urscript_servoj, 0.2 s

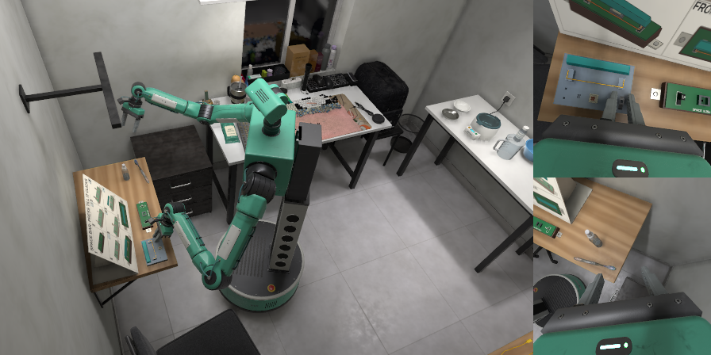R joints 58 20 -21 62 -125 95 -48, 797 -247 1012, 24 44 -87, 89 -46 1, 70. L joints 23 46 -46 118 19 -91 78, 527 292 830, 44 22 -87, 46 -89 1, 18. Torso joints 683. Base. Camera 95 1255 2459, -3 -66 -75, -99 -8 11
servoj([1.0151, 0.3488, -0.3641, 1.0828, -2.1872, 1.6502, -0.8447]) # right
rq_move(94) # right
servoj([0.3978, 0.8029, -0.8049, 2.0681, 0.3356, -1.5829, 1.3587]) # left
rq_move(213) # left
set_torso([0.683])
set_base([0.000, 0.000, 0.0000])

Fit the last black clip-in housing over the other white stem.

servoj([0.3975, 0.8026, -0.8061, 2.0681, 0.3305, -1.5818, 1.3597]) # left
set_base([0.000, 0.000, 0.0002])
